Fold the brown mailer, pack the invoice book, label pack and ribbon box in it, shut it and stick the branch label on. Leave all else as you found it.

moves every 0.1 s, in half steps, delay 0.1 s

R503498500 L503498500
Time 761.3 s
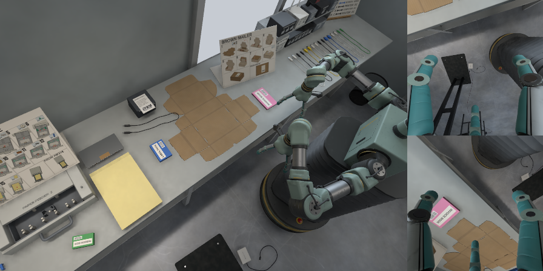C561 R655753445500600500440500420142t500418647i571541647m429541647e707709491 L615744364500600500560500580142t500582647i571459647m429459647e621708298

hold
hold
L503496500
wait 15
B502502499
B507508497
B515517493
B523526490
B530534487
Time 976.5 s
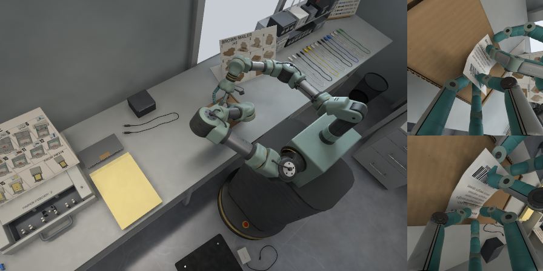C561 R554771452472585455425451455020t500484646i516509647m484509647e641726478 L569769437488583555453447571000t500513645i506500647m495501648e525689368

R501506499t500495502 Lt500502500i502499500m498499500
Rt500494502 Lt500503499i502498499m497499499
Rt500492503 L503498497t500504500i503498499m496498499
Rt500491503 L506498494t500511501i510492499m486490499
Rt500490504 L512494483497500497500i509492500m485488499
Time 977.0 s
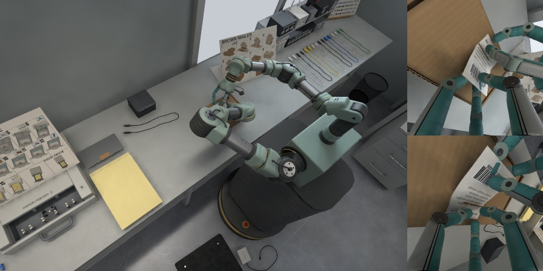C561 R554771452472585455425451455019t500486644i516509647m484509647e641726478 L569769437488583555453447571006t500517645i509498647m493500647e525690368

Rt500490504 L517488469492502494500t500505501i506493500m485487499e502484487
Rt500489505 L518484458486502491500t500499501m489489499
Rt500488505 L513480451482502487500t500495501
R501506501t500488505 L501482446478500486500t500495500m501500501
R500506503t500487505 L488484445478500483500m505504502
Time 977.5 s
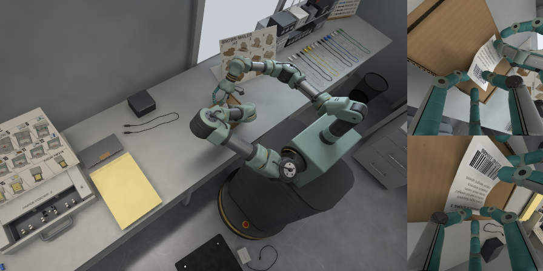C561 R554771452471585455425451455019t500485645i516509647m484509647e641726478 L571767431492587549451454574029t500522647i517491647m477486645e525687365

R498506507t500486505 L464492449486500477500t500498500
R496506510 L438500460498500472500
R494508511t500486505 L418506482506500466500e461554368
R493508513t500485505 L411508503512500466500m501501500
R496508513 L432514513509500475500
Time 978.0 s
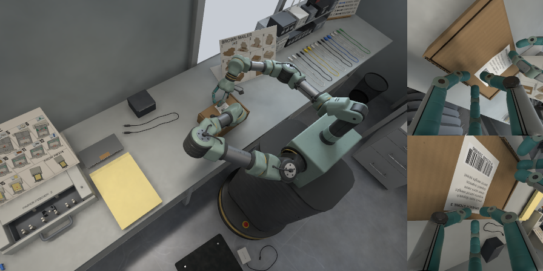C561 R553771453472584455425451455020t500483646i516509647m484509647e640726477 L564767423505590543446466577023t500519647i517491647m483490647e519690347

R497508511t500485504 L459522512
Rt500485504 L484526507503500494500
L496524504
R503508503 L500516503
R507508499t500485505 L500508500
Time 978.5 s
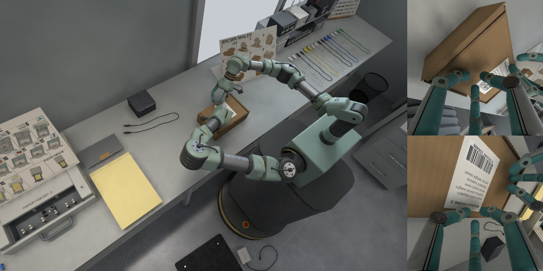C561 R552770454472584454425451455021t500482646i516509647m484509647e639725477 L556770424515587547442469576022t500519647i517491647m483490647e517697338

R513508490
R520508480501502501500t500485505 Li501500500
R527508471503500503500
R533508462507500504500
R537508455508500506500 Li504499501
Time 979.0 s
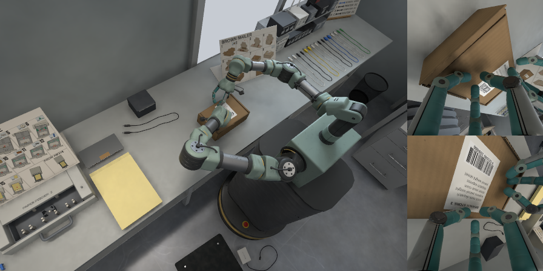C561 R554770452470585456426451455021t500482646i516509647m484509647e642726478 L555772425515587547442469576020t500519647i514491646m483490647e516697338

R539508451510500507500
R540508447510500507500
R542510445510500507500t500486504 Li504499502
R540510447510500507500t500487504 Li504499502
R540510450508500506500 Li505499502
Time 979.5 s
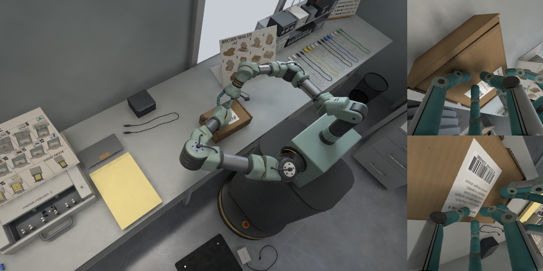C561 R560770444465586463428450451022t500480647i516509647m484509647e648727482 L555771424515587547442469576021t500519647i515491646m483490647e516697337

R540510452507500507500t500488504
R539508454507500507500
R535508458507500507500t500489504
R530508462507500504500 Li506499503
R526508469
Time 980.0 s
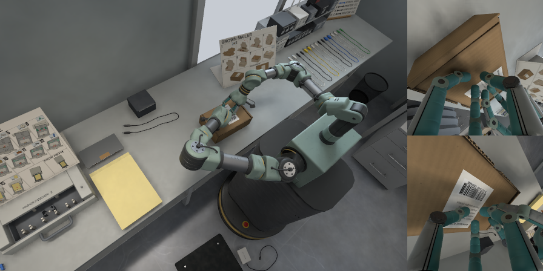C561 R566770436461586469431450448022t500480647i516509647m484509647e653728484 L555771424515587547442469576021t500519647i515491646m483490647e516697337

R520508475t500490503 Li507498503
Rt500491503
hold
hold
Rt500492503
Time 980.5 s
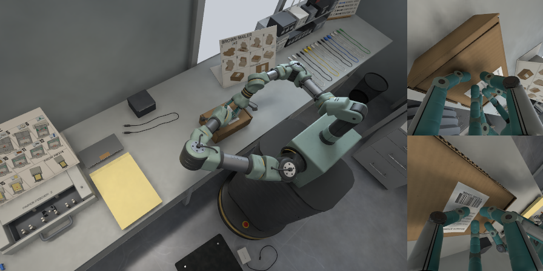C561 R569771433460587470431450447022t500480647i516509647m484509647e653728484 L555771424515587547442469576021t500519647i515491646m483490647e516697337

Li508498503
hold
Rt500492503
Rt500493503 L503504500
L503508500i509498502
Rt500493502 L503512500
R506506494 L501514501
R510506490
R513504485 Li511496504
R519504479 Li512495505
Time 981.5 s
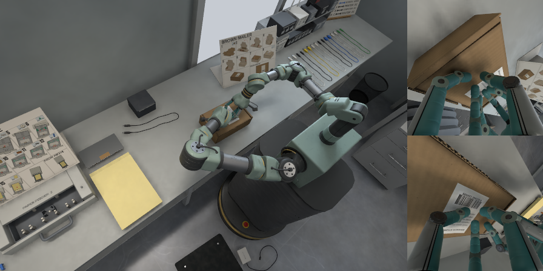C561 R569771433460587470431450447022t500481646i516509647m484509647e653729484 L555772424515587547442469576020t500519647i514492644m483490647e516698338

R523504475t500493503
R526504472 Li513495506
R526504469
R524504471t500494502 Li514494507
R522504473 Li515494507
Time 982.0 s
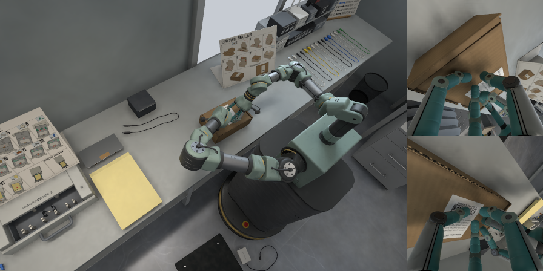C561 R572771429460587470431450447022t500481647i516509647m484509647e654729484 L555772424515587547442469576020t500519647i514492644m483490647e516698338

R517504480t500495502 Li515493507
R513504487 Li516493506
Li517493506
hold
Rt500495502 Li518492506
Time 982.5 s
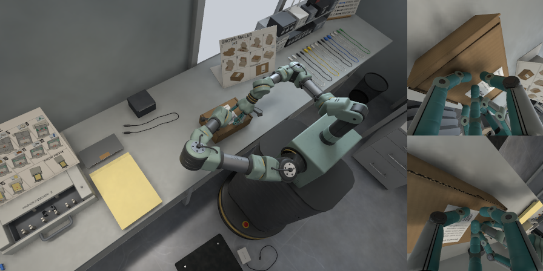C561 R575771425460587470431450447022t500481647i516509647m484509647e654730484 L555772424515587547442469576020t500519647i514492646m483490647e516698338

hold
Li519492506
Rt500495502
R504502499 Li519491506
R501494501 Li520491506
R496486510
R480478528 Li521491506
R463476550t500497501
R447482569494500497500t500502499
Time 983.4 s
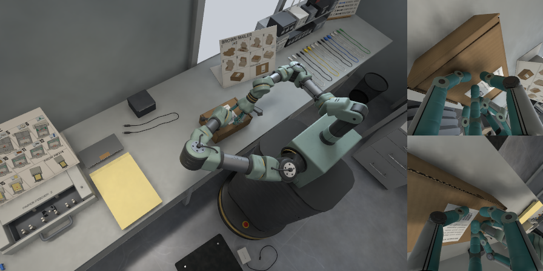C561 R574770426461587470431450447024t500477648i516509647m484509647e654729484 L555772424515587547442469576021t500519647i515492646m483490647e516698338

R438494577487500493500t500504499 Li521490507
R440508570486500491500t500504499
R447516557486500491500 Li522489507
R460520539490500493500t500501499 Li522489506
R467518526492500494500
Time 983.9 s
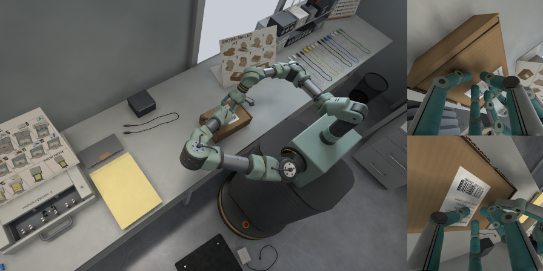C561 R564769438464586464429450450022t500480647i516509647m484509647e650728483 L555771425515587547442469576021t500519647i515492646m483490647e516697338

R469512517494500494500
R466508514494500494500 Li523489506
R463504511494500494500
R464504512t500496502 Li523488506
R472504508494502497500t500495503
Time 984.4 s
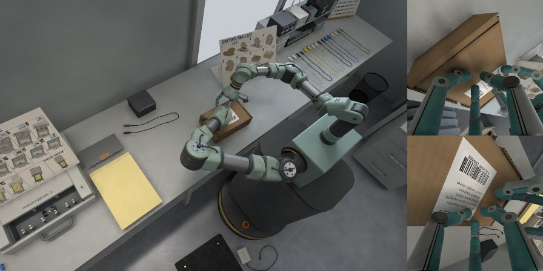C561 R557771442468586460427451452019t500484645i516509647m484509647e644728479 L556771425515587547443469576021t500519647i516492646m483490647e516698338

R480504508t500494503
Li523487506
R494504503500500500500t500492504
hold
Rt500491504
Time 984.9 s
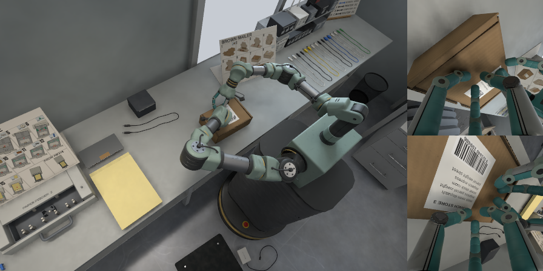C561 R553771443469585458426450454019t500484645i516509647m484509647e641727477 L556771425515587547443469576021t500519647i516491646m483490647e516698338

Rt500491503 Li523487506
Rt500491503
Rt500490503 Li524486506
hold
R501502501 L501512499
R508470500t500490504 L501496499
R523436500503500500500t500489504 L503476497
R555422497508500500500 L502458490i524486505
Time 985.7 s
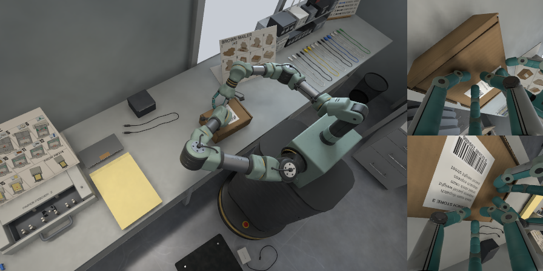C561 R553770443469585458426451454021t500481647i516509647m484509647e641727477 L555771425515587547443469576022t500519647i516491647m483490647e516697338

R592426491514502500500t500501499 L500448477e506472472
R622444488518502499500t500507498 L501448463i514492502
R635456486520502497500t500508497 L499454453500502500500i497502499
R639464488520502497500 L498460446500504500500i483510496
R639468488521502496500 L494466445i480512495
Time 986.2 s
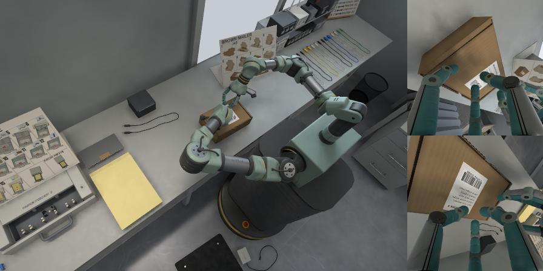C561 R568758442469589466426455451023t500478648i516509647m484509647e652718484 L555763421515587547442469576038t500519647i537478652m483490647e517693332

R639470488521502496500 L494468442500504500500i485509496
R639468488521500496500 L494470442
R640468489520500497500 L495470441
R637468489520500497500 L497470442500504500500
R620472492518502499500 L495472449
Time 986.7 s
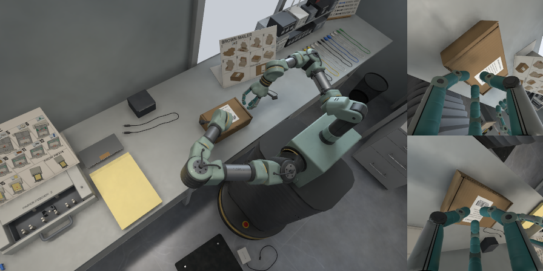C561 R594753441470593478424463446022t500481647i516509647m484509647e670711490 L553758410516587547444469577023t500519647i518490647m483490647e518694318

R598478491514502497500 L496478459
R562486495 L498486475i499500500
L500492486
hold
hold
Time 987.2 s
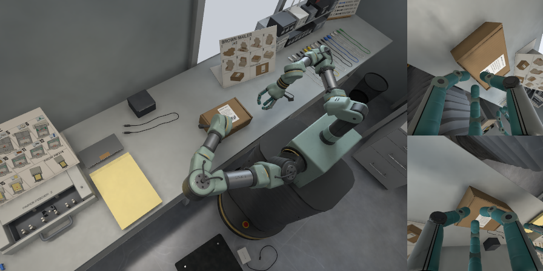C561 R610749440470595487424468444022t500481647i516509647m484509647e681706492 L552754403517587547445469577022t500519647i517490647m483490647e520696309

R504498499
hold
hold
hold
hold
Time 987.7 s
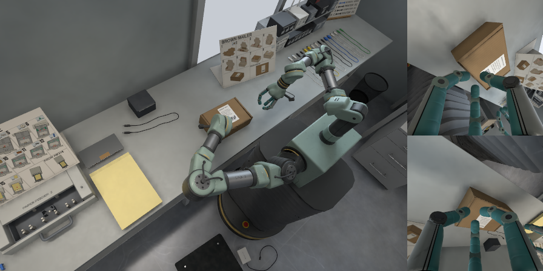C561 R611749440471595487423469444022t500481647i516509647m484509647e681705492 L552754403517587547445469578022t500519647i516490647m483490647e520696309

hold
hold
hold
hold
hold
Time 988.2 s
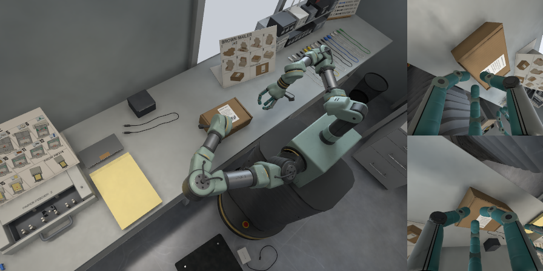C561 R611749440471595487423469444022t500481647i516509647m484509647e681705492 L552754403517587547445469578022t500519647i516490647m483490647e520696309

done
